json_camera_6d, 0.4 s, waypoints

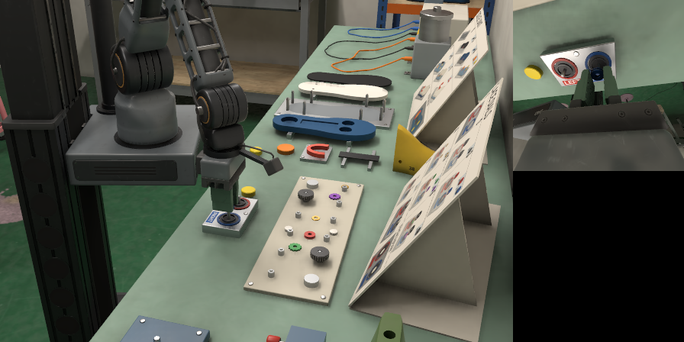R -58 56 1111, 1 89 46, -29 44 -85, 18. Base. Camera 1469, -1 -89 -46
{"arm": {"position": [-0.058, 0.056, 1.111], "rotation": [0.958, 0.121, -0.259, -0.286, 0.441, -0.851], "gripper": 0.018}, "base": [0.000, 0.000, 0.000]}

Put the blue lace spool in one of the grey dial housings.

{"arm": {"position": [-0.059, 0.057, 1.111], "rotation": [0.958, 0.123, -0.258, -0.286, 0.440, -0.851], "gripper": 0.011}, "base": [0.000, 0.000, 0.000]}
